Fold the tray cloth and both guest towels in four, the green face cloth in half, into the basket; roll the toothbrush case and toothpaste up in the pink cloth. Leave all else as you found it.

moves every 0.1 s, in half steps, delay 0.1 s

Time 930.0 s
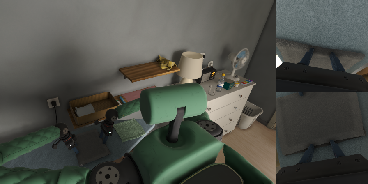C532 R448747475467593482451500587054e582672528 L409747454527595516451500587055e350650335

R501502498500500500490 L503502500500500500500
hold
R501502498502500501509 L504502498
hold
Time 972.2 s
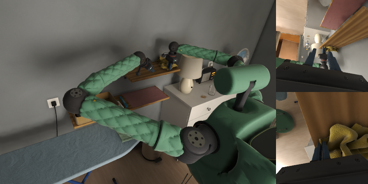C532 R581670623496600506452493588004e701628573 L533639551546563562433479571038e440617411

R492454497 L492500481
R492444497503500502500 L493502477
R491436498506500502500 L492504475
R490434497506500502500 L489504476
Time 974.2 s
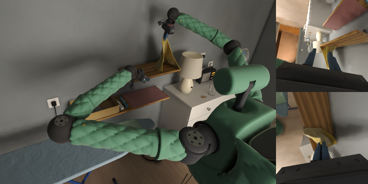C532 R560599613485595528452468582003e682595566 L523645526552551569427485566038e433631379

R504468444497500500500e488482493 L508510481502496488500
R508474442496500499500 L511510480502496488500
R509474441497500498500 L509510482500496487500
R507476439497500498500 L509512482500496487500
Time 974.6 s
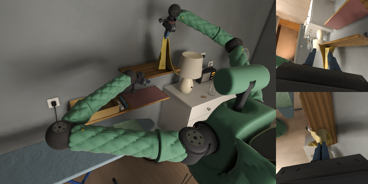C532 R560593602485595527452469582003e682592564 L524648523553547570424490564038e433634375

R507478439494500498500 L509512482502496488500
R509480441494500498500e491482493 L508510483500496490500
R509482441e499464482 L510508485499496492500
R512488443497500498500e501468483 L513506487501496493500
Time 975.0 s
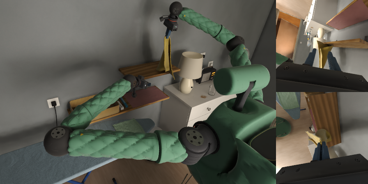C532 R561589588487596523452473583003e684585561 L525651519555541572421498561038e433637370

R514494447494500498500e495488493 L513504490501498496500
R513502452492500497500e494500501 L512504494500500497500
R512508456492500497500e493502502 L512502497
R512512456492500497500e499490494 L512502497
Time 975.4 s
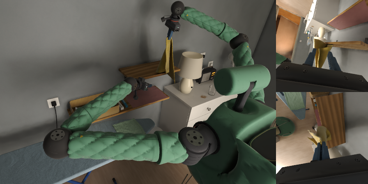C532 R563590577489598519451478585003e686583559 L527652517556540573420500561038e433638369

R515510456495500496500e506480487 L512502497
R516508451495500496500e503484490 L514500496
R514508450492498497500e498498499 L515498494
R515510453492500497500 L514500496
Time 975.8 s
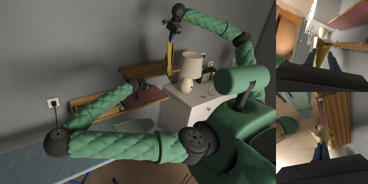C532 R565592567492598515450483585003e690579556 L529653517556540573420500561038e433637369

R514512457492500497500 L512502497
R512512459492500497500 L511502499e500494513
R514510460494500498500 L512502497
R514506460494500498500 L512498497
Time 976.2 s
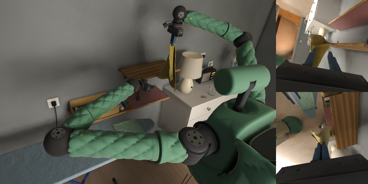C532 R567596558494599511450488586003e691579556 L531654517556540573421500561038e433636370

R513504464 L512498497
R510504472497500498500 L510498497
R508504481497500498500 L507500498
hold
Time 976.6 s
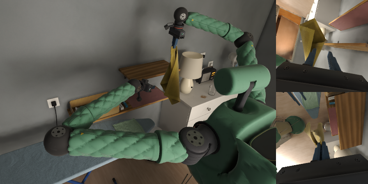C532 R569597553496600509450490586003e692580556 L532654516556540573421500561038e433636370

hold
hold
hold
hold
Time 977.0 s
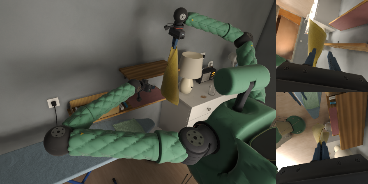C532 R569597552496600508450491586003e692580557 L532654516556540573421500561038e433636371

R505496497
R507496498498500499500 L507496498
R508498499 L508496499
L507498501
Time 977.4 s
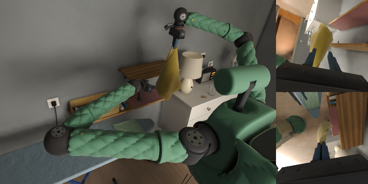C532 R569597552496600508450491586003e692580556 L533654516556540573421500561038e433636371

hold
hold
hold
hold
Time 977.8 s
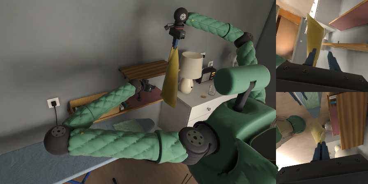C532 R569597552496600508450492586003e692580557 L533654516556540573421500561038e433636371

hold
hold
hold
hold
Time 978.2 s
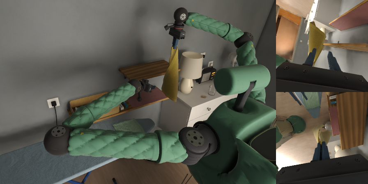C532 R569597552496600508450492586003e692580557 L533654516556540573421500561038e433636371

hold
hold
hold
hold
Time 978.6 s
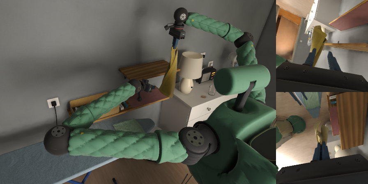C532 R569597552496600508450492586003e692580557 L533654516556540573421500561038e433636371

hold
hold
hold
hold
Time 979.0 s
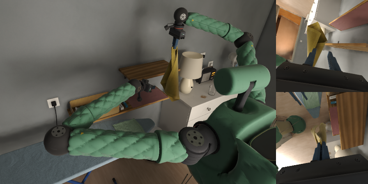C532 R569597552496600508450492586003e692580557 L533654516556540573421500561038e433636371

hold
hold
hold
hold
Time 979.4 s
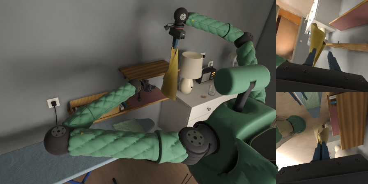C532 R569597552496600508450492586003e692580557 L533654516556540573421500561038e433636371

hold
hold
hold
hold
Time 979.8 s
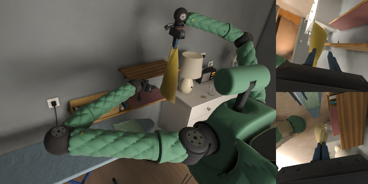C532 R569597552496600508450492586003e692580557 L533654516556540573421500561038e433636371

hold
hold
hold
hold
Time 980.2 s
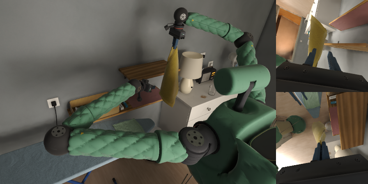C532 R569597552496600508450492586003e692580557 L533654516556540573421500561038e433636371

hold
hold
hold
hold
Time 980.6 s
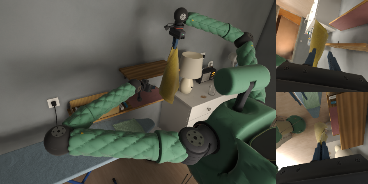C532 R569597552496600508450492586003e692580557 L533654516556540573421500561038e433636371

hold
hold
hold
hold
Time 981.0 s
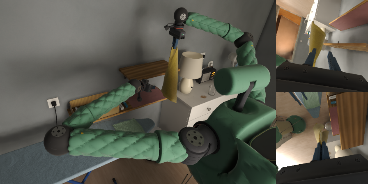C532 R569597552496600508450492586003e692580557 L533654516556540573421500561038e433636371

hold
hold
hold
hold
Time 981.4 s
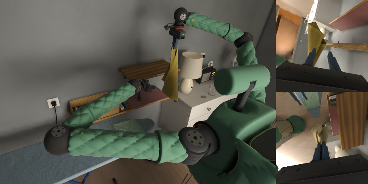C532 R569597552496600508450492586003e692580557 L533654516556540573421500561038e433636371

hold
hold
hold
hold
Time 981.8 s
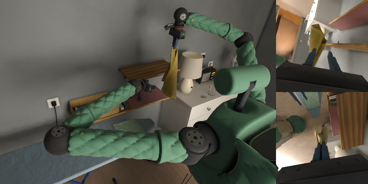C532 R569597552496600508450492586003e692580557 L533654516556540573421500561038e433636371

hold
hold
hold
hold
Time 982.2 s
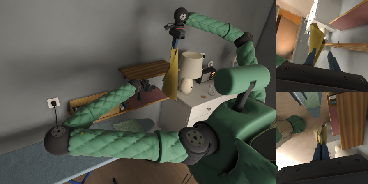C532 R569597552496600508450492586003e692580557 L533654516556540573421500561038e433636371

hold
hold
hold
hold
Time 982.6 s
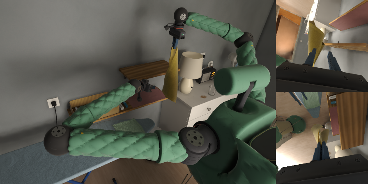C532 R569597552496600508450492586003e692580557 L533654516556540573421500561038e433636371

hold
hold
hold
hold
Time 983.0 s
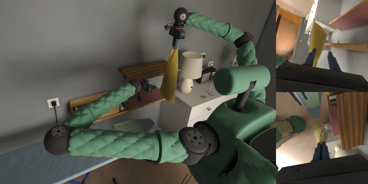C532 R569597552496600508450492586003e692580557 L533654516556540573421500561038e433636371

hold
hold
hold
hold
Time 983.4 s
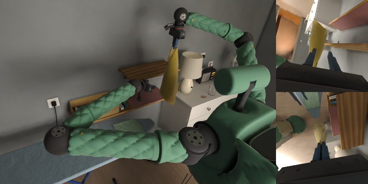C532 R569597552496600508450492586003e692580557 L533654516556540573421500561038e433636371

hold
hold
hold
hold
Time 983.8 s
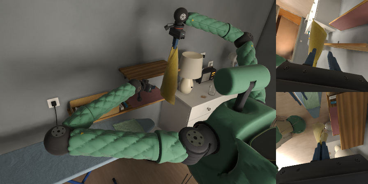C532 R569597552496600508450492586003e692580557 L533654516556540573421500561038e433636371

hold
hold
hold
hold
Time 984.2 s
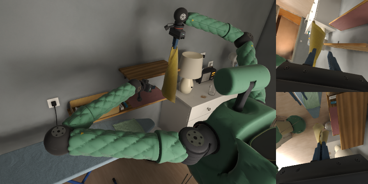C532 R569597552496600508450492586003e692580557 L533654516556540573421500561038e433636371

hold
hold
hold
hold
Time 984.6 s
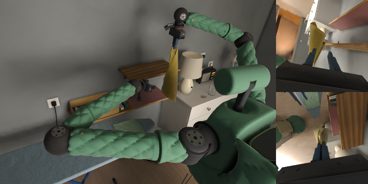C532 R569597552496600508450492586003e692580557 L533654516556540573421500561038e433636371

hold
hold
hold
hold
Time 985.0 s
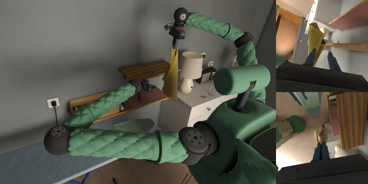C532 R569597552496600508450492586003e692580557 L533654516556540573421500561038e433636371

hold
hold
hold
hold
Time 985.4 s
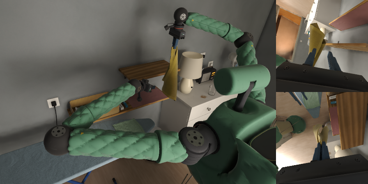C532 R569597552496600508450492586003e692580557 L533654516556540573421500561038e433636371

hold
hold
hold
hold
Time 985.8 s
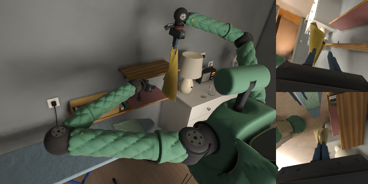C532 R569597552496600508450492586003e692580557 L533654516556540573421500561038e433636371

hold
hold
hold
hold
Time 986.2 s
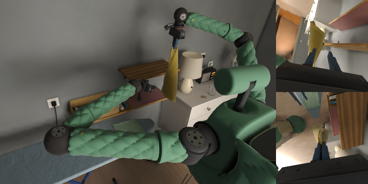C532 R569597552496600508450492586003e692580557 L533654516556540573421500561038e433636371

hold
hold
hold
hold
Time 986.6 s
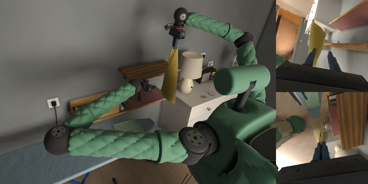C532 R569597552496600508450492586003e692580557 L533654516556540573421500561038e433636371

hold
hold
hold
hold
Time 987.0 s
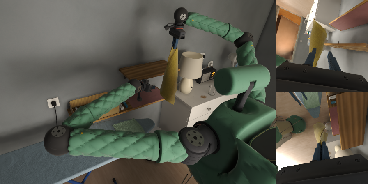C532 R569597552496600508450492586003e692580557 L533654516556540573421500561038e433636371

hold
hold
hold
hold
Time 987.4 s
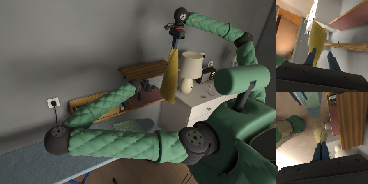C532 R569597552496600508450492586003e692580557 L533654516556540573421500561038e433636371

hold
hold
hold
hold
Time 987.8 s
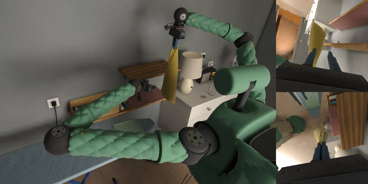C532 R569597552496600508450492586003e692580557 L533654516556540573421500561038e433636371

hold
hold
hold
hold
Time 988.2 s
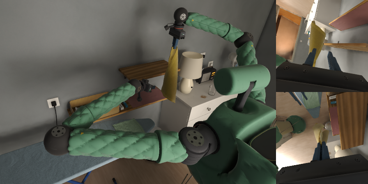C532 R569597552496600508450492586003e692580557 L533654516556540573421500561038e433636371

hold
hold
hold
hold
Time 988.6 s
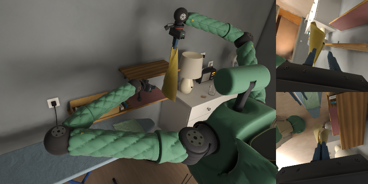C532 R569597552496600508450492586003e692580557 L533654516556540573421500561038e433636371

R504496498500494500500 L506500499
R504496498500488500500 L507502501
R504496498500484500500e491506505 L507504501500502500500
R506496499498482499500 L507506501
